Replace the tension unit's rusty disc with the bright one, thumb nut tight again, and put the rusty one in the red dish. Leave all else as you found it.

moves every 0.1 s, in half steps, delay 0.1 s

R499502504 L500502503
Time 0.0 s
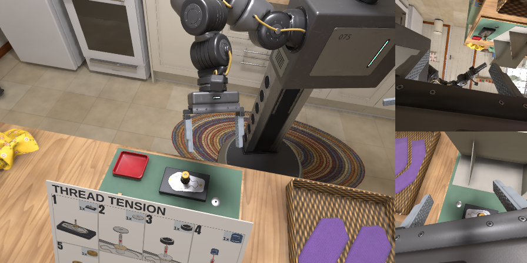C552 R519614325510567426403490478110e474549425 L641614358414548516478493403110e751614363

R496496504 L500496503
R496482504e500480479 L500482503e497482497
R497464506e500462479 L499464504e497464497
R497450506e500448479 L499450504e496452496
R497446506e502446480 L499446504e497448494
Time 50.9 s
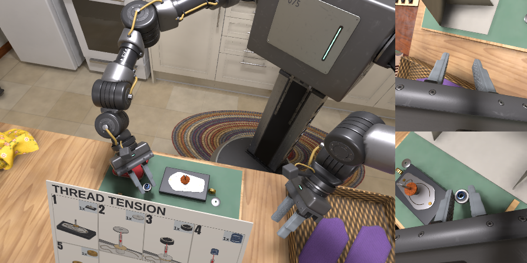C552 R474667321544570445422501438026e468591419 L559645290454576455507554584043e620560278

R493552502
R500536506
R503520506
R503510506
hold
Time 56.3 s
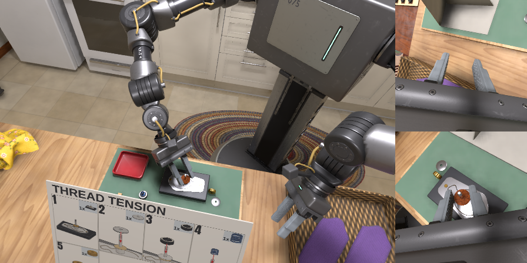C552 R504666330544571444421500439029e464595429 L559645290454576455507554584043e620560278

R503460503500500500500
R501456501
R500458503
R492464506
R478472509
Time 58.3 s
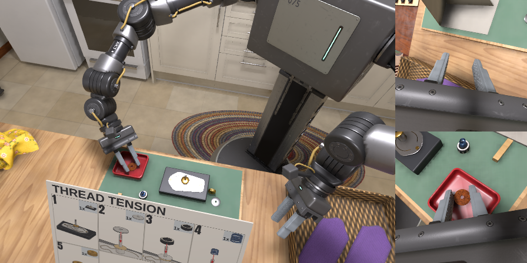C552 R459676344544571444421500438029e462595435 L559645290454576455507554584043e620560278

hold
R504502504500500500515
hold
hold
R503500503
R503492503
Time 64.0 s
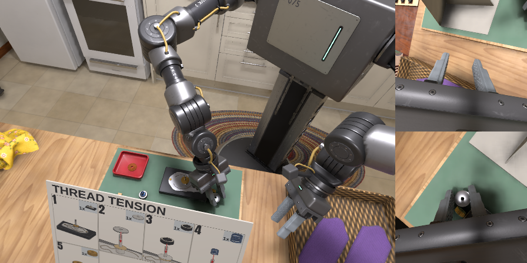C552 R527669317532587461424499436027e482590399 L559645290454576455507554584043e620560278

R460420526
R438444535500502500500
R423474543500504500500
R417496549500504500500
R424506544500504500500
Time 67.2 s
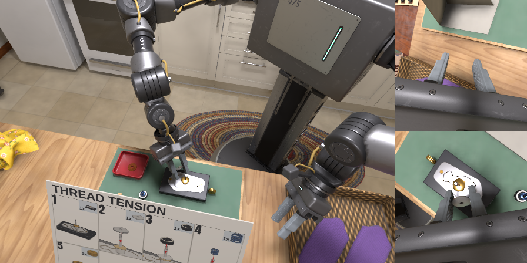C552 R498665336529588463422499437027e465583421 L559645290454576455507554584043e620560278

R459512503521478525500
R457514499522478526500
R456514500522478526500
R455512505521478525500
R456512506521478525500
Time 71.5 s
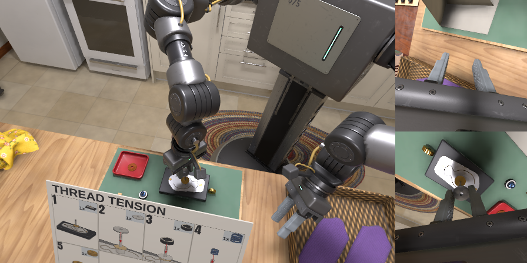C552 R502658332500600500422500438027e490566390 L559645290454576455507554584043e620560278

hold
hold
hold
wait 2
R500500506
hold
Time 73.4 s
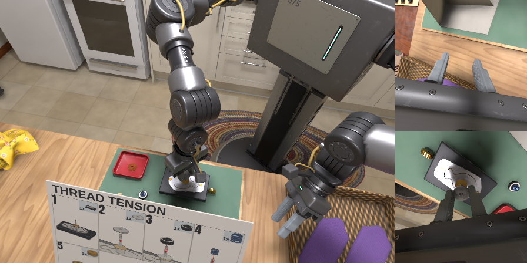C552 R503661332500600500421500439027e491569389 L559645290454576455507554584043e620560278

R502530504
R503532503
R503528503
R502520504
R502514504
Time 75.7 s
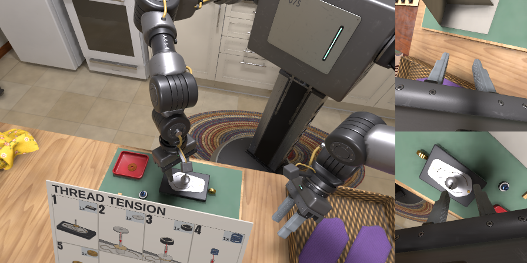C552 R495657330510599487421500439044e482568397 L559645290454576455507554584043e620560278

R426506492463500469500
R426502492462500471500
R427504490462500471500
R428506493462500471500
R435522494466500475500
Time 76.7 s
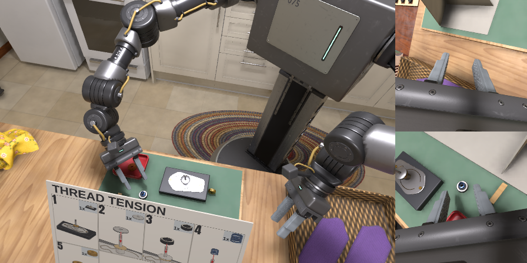C552 R467669327544571445422501438044e468593420 L559645290454576455507554584043e620560278

R504504504
hold
hold
R511508497
R516516488500502500500
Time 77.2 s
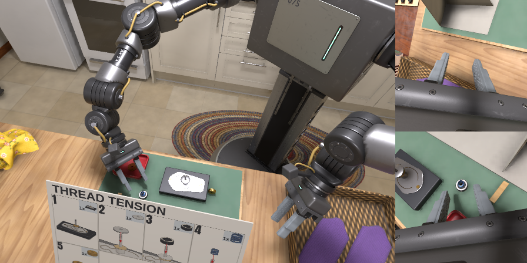C552 R467669327544571445421500438044e468593420 L559645290454576455507554584043e620560278

R523528481
R526532478
R523528483
R517518491499500501500
R511510500
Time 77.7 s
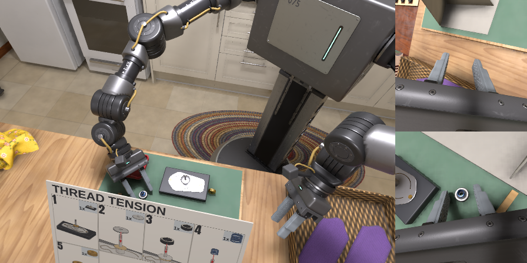C552 R471676321544571444421500439044e472597414 L559645290454576455507554584043e620560278

R507504504
hold
hold
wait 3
R504500504
hold
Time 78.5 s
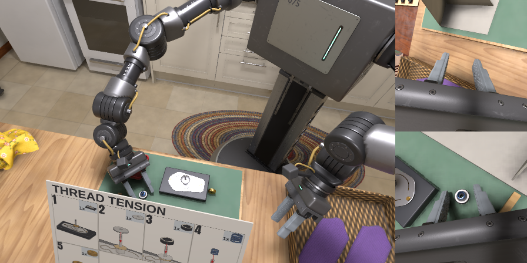C552 R471676320543571444421500439044e473598413 L559645290454576455507554584043e620560278

hold
hold
R505500507500500500495
hold
hold
R506500505500500500495
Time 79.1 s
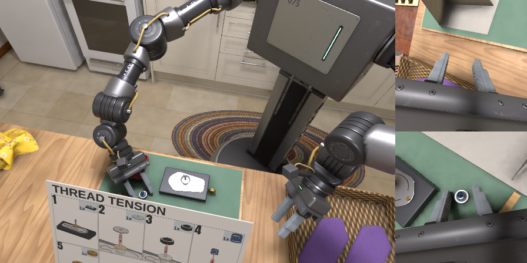C552 R471676320543571444421500439039e473598413 L559645290454576455507554584043e620560278

hold
R504500504500500500495
hold
R506500505500500500495
hold
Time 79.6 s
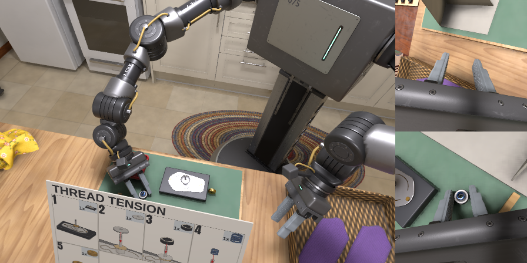C552 R471676320543571444421500438026e473598413 L559645290454576455507554584043e620560278

R505500507500502500495
hold
hold
R504498504
R504486504
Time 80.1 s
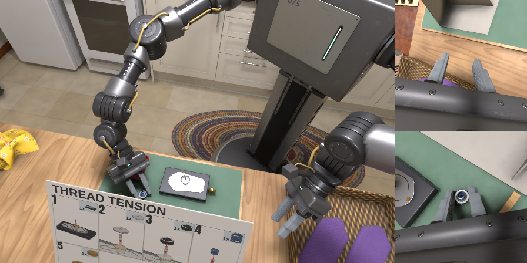C552 R471676320543571444421500439026e473598414 L559645290454576455507554584043e620560278

R506472505
R512452508
R520436510
R532426513
R547428516
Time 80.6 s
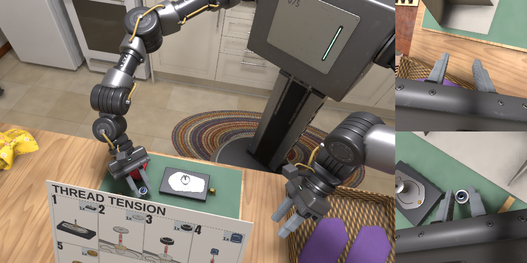C552 R473668321542571444420499439026e469593418 L559645290454576455507554584043e620560278

R562444521
R575462525
R583482528
R588498529
R580504528
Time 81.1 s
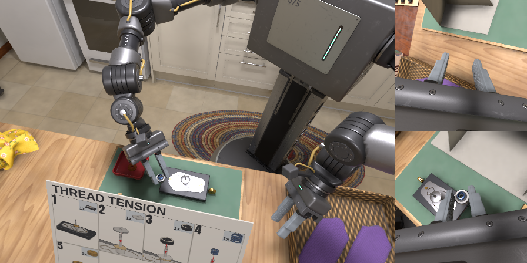C552 R488655325542571444420499439026e463588427 L559645290454576455507554584043e620560278

R568506524
R550504516
R536504511
R519500506
hold
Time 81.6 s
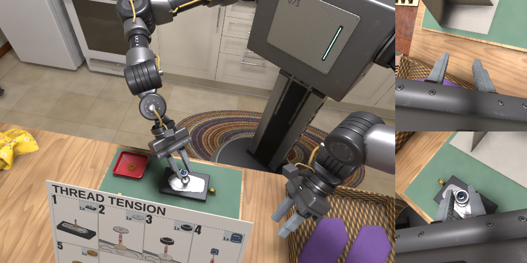C552 R503656330543571444421500439026e463591430 L559645290454576455507554584043e620560278

hold
hold
R502506504500498500500
R502510504
R502514504
R503514503
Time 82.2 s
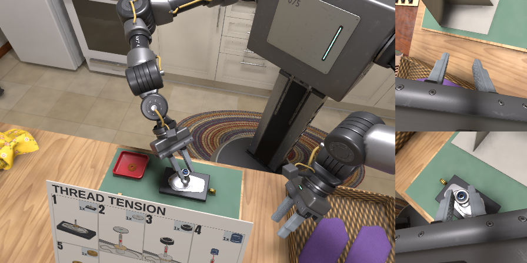C552 R503657330543571444421500438026e463592430 L559645290454576455507554584043e620560278

R503510503
hold
hold
R502508504
R502514504
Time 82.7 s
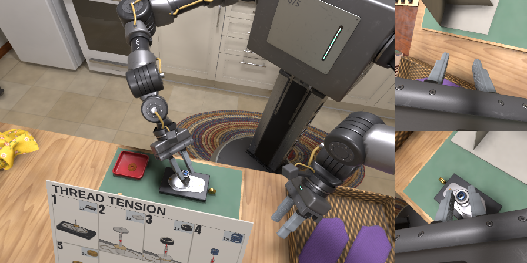C552 R504659330543571444421500438026e463593430 L559645290454576455507554584043e620560278

R501522501
R501524501
R501524501
R503522503
R503518503
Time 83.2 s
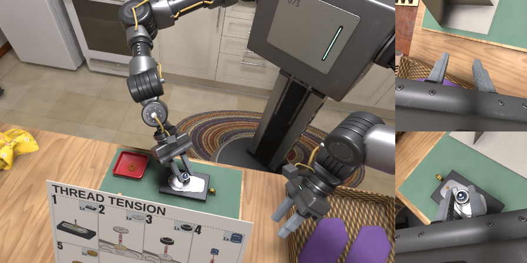C552 R503664330544571444421500438026e464595430 L559645290454576455507554584043e620560278

R501512501
R500506503
hold
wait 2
R501502501500500500518
hold
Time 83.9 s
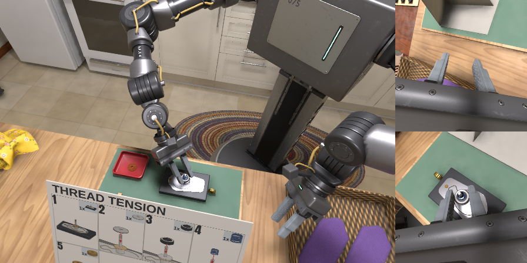C552 R503666330543571444421500438026e464597430 L559645290454576455507554584043e620560278

hold
hold
hold
R503500503
R502492504 L495504512503500497500
R498476509 L485510522507500493500
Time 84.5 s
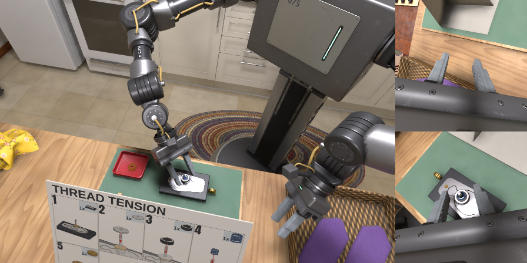C552 R504666330544571444421500438044e464597430 L559645290454576455507554584043e620560278

R486452512 L468520538512502487500e450494513
R471430517500502500500 L450530557519504479500
R443436518501506501500 L435536574524504473500
R407464515501510501500 L429542584528504469500
R383492512503514500500 L426544587531504466500
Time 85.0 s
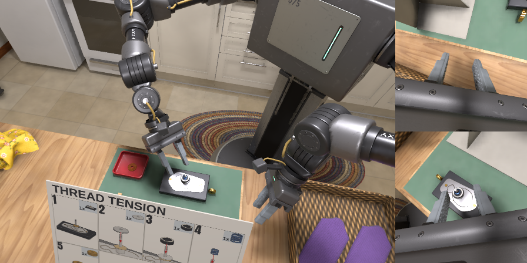C552 R495653333541571443419499441044e461589435 L548651302467589468516539591043e605559282

R373506508503516500500 L425544588531504466500
R373508505501518501500 L426544587531504469500e402534557
R374508507503518503500 L430548585531504469500e405540562
R373508508503518503500 L442556572526504475500e418546560
R374510507503516503500 L460566550516502482500
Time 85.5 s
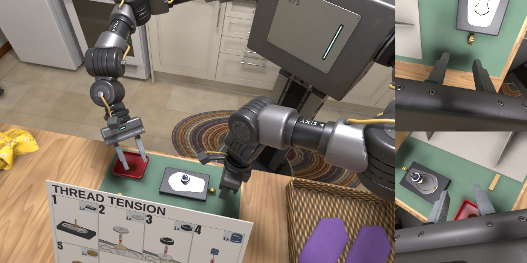C552 R463654335533573440412500453044e459585438 L529663323493600494526508596043e581565295

R380510507503516503500 L478566526508502491500
R393508507503514503500 L493554510
R417504508501512501500 L503532506501500501500
R441502508501510501500 L507514510
R466502507 L508502515
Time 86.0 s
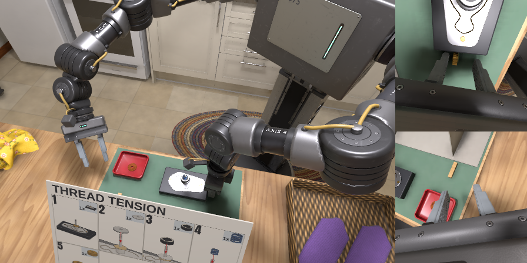C552 R434656337525574438407501464044e463584428 L525675329499600500528500596043e573576303

L507500520
L507500520
L508502518
R507502507500502500500 L508502515
hold
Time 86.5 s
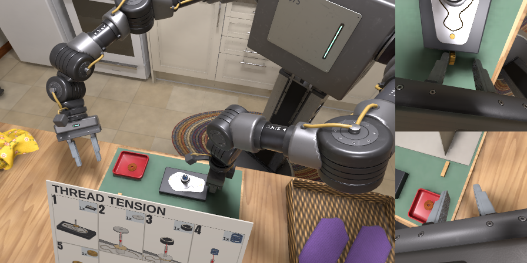C552 R432656336524574437406500465044e463584426 L526675333499600500528500596044e572577304

L500500497
L495494485
L493494480
R510500507 L498496487
hold
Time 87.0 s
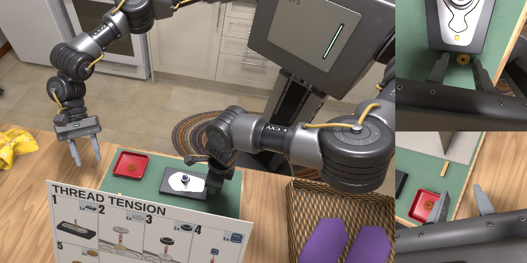C552 R432656336524574437406500465044e463584426 L525674330499600500528500596043e572576303

hold
hold
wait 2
L504502501
hold
hold
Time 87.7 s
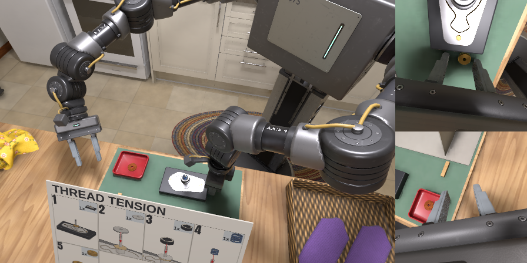C552 R432656337524574437406500465044e463584426 L525674330499600500528500596043e573576303

L503500500
hold
hold
L503510508500500497500
L503520514
L503524514
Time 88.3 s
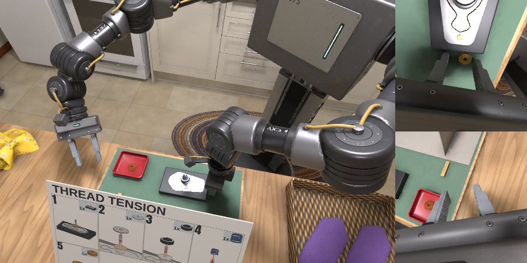C552 R432656337524574437406500465044e463584426 L525675330500600500528500596043e572577304

L505520507
L503512503
hold
hold
hold
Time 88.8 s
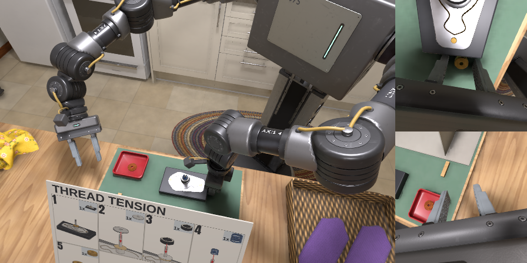C552 R432656337524574437406500465044e463584426 L525679332500600500528500596043e571579304

L503502503500500500460
L503502503500500500460
L504502501500500500460
L503502503500500500468
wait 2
L503490503
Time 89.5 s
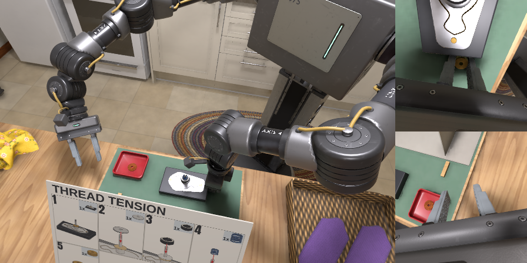C552 R432656337524574437406500465044e463584426 L525679332500600500528500596021e572579304

L503472503
L497446500
L493420502
L480406501499494499500
L462410503499484499500e476426529
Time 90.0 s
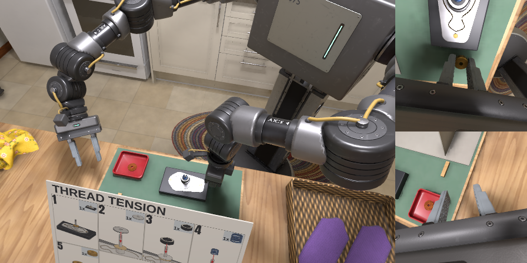C552 R432656337524574437406500465044e463584426 L524666332500600500527500596021e572573303

L443436502500470500500e461440548
L432470503500460500500
L429494503500454500500
L434508501500454500500
L448510501499462501500
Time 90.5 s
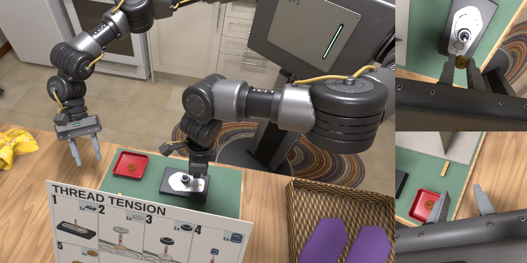C552 R432656337524574437406500465044e463584426 L509656332501600500498500600021e564563313

L469516501499476501500
L489518503499488501500
hold
hold
hold
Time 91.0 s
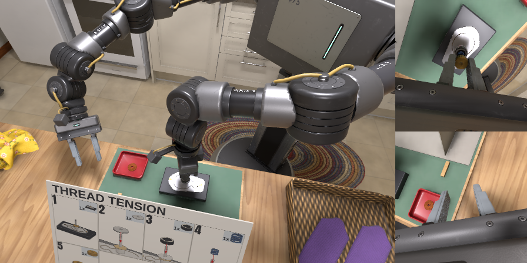C552 R432656337524574437406500465044e463584426 L502658332501600500482500598021e559567320

hold
L503504503
L504508504
L506514503
L506516503
L504514501
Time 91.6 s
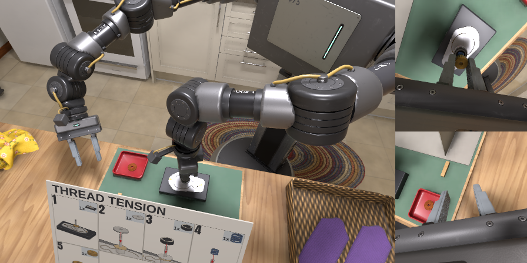C552 R432656337524574437406500465044e463584426 L502660332501600500482500598021e559569320

hold
L504504504
L504504504499508501500
L503504503499546501500
L503504503500590500500e489486517
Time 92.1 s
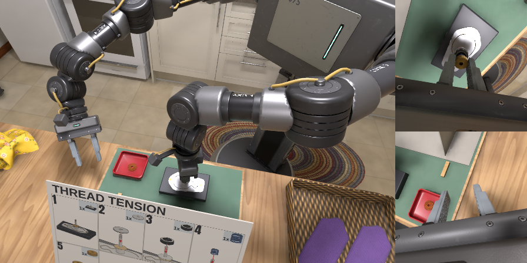C552 R432656337524574437406500465044e463584426 L502662332500600500484500599021e559569320

L503504503500616500500
L503504503500620500500
L503504503500622500500
L503504503500622500500e491494516
L503504503500622500500e493504510
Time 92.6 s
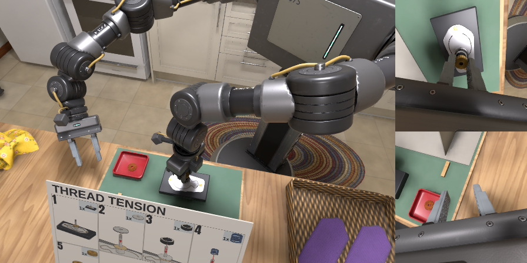C552 R432656337524574437406500465044e463584426 L502662332500600500567500574021e558563322

L503504503500620500500e493512510
L503504503500622500500e493512510
L503504503500622500500e493512510
L503504503500622500500e493512510
L503504503500620500500e493512510
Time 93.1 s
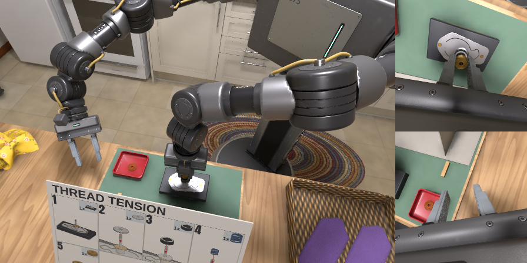C552 R432656337524574437406500465044e463584426 L502662332500600500595500468021e558562322

L503504503500622500500e493512510
L503504503500620500500e493512510
L503504503500622500500e493512510
L503504503500622500500e493514510
L503504503500620500500e493512510
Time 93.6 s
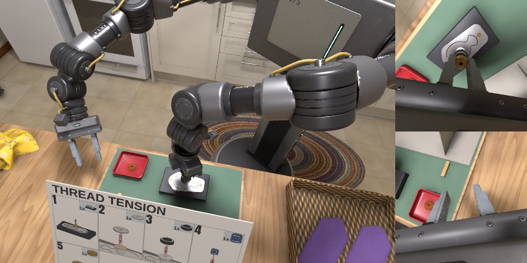C552 R432656337524574437406500465044e463584426 L502662332500600500530500405021e558562322

L503504503500620500500e492508512
L503504503500620500500e492510512
L503504503500622500500e492512512
L503504503500620500500e493516510
L503504503500620500500e493514510
